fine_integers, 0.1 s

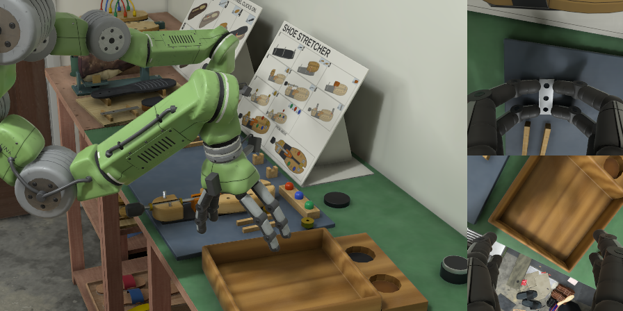R 402 -349 144, 23 -1 -97, 50 -86 13, 126, tips 18 -74 147, 18 74 147, -18 74 147, -18 -74 147. L 638 273 7, 0 0 -100, 9 -100 0, 13, tips 18 16 129, 18 -13 129, -18 -13 130, -18 16 130. Base. Camera -99 -1367 816, 39 82 -43, 91 -42 2
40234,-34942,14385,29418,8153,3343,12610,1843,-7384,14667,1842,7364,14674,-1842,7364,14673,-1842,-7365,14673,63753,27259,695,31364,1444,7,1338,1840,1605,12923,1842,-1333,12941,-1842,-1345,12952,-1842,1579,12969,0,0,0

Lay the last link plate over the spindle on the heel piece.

40289,-34930,14365,29417,8154,3334,12610,1843,-7381,14669,1842,7362,14675,-1842,7362,14675,-1842,-7362,14675,63769,27209,710,31368,1416,-29,0,1840,1510,12855,1842,-927,12755,-1842,-913,12752,-1842,1177,12860,1,-6,0
